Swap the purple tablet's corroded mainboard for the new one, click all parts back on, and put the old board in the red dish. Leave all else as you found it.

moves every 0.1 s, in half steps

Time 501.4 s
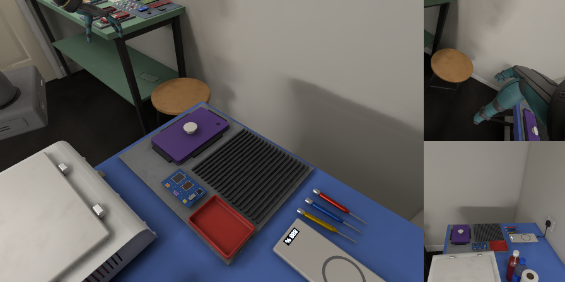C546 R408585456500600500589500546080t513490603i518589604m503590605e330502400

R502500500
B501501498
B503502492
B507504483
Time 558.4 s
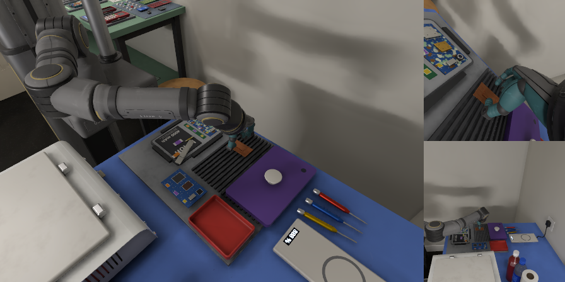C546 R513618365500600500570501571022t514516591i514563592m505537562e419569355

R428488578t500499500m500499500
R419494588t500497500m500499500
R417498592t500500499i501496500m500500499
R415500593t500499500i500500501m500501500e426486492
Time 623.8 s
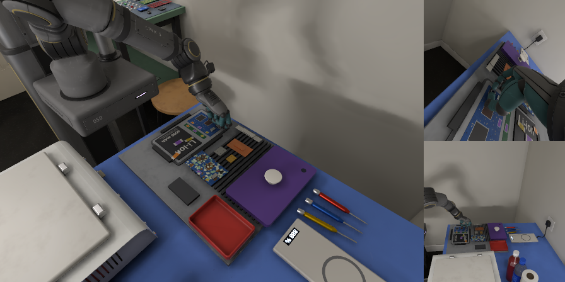C546 R500622383500600500568500427003t515527590i517548592m506538553e424530369

R500496500t500502499i500497499
Rt500499499i500500499
Rt500498499i500501499
Rt500497499i500503499
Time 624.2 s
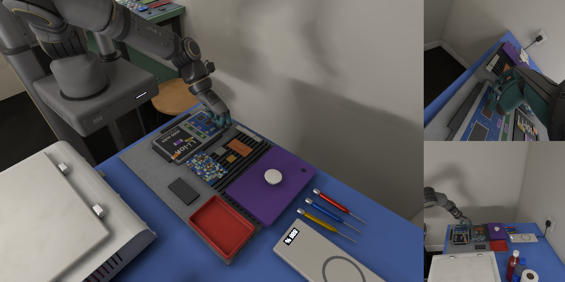C546 R500621384500600500568500427004t514526589i516549591m506538553e424529370

Rt500496500i500504500
Ri499506501m500499504
Rt500498501m500500505
R498496498500498500500t500498501i498505500m500500505
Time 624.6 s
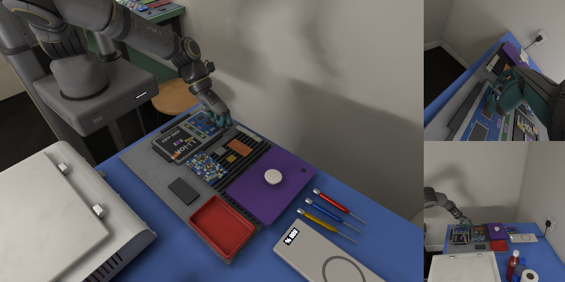C546 R500621384500600500568500427010t514523590i516555592m506538557e424529370

R500482496500496500500t500496501i499506500m499500505
R500466492500488500500i499504500
R505468478500470500500i499503500m500499504
R508480464500448500500e447494483
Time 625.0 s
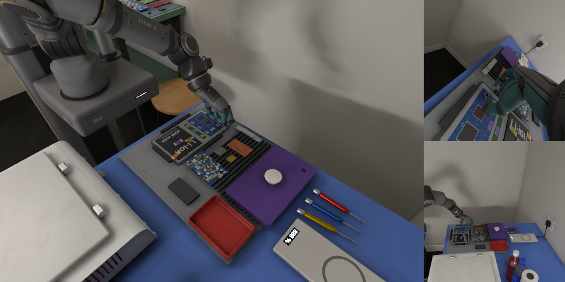C546 R500617382500600500575500434016t514520591i514559592m505537561e420527370

R511492453500432500500e443506475
R511496447500426500500e447512473
R511498447500422500500e455516474
R513498447500422498500e462532466
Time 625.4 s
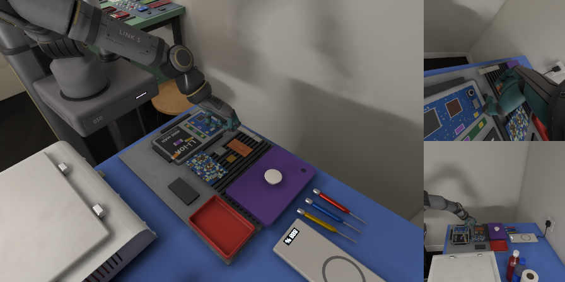C546 R502617374498600500596502471016t514519591i514560592m506537562e412528366

R515498445500422498500e459564450
R515498445500420496500
R513498445500420498500
R513498447500418498500
